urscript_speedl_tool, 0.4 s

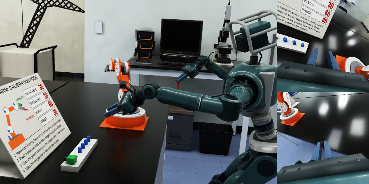R 266 417 2048, -75 58 -31, -38 -1 92, 11. L -103 419 1341, -79 54 28, 18 -23 96, 32. Base. Camera 546, 1 24 97, 100 -4 0

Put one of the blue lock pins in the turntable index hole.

speedl(in_tool([0.000, 0.000, 0.000, 0.00, 0.00, 0.00]), a=5) # right
rq_move(254) # right
speedl(in_tool([-0.003, -0.163, 0.092, 0.52, 0.01, 0.25]), a=5) # left
rq_move(181) # left
set_base([0.000, 0.000, 0.000])
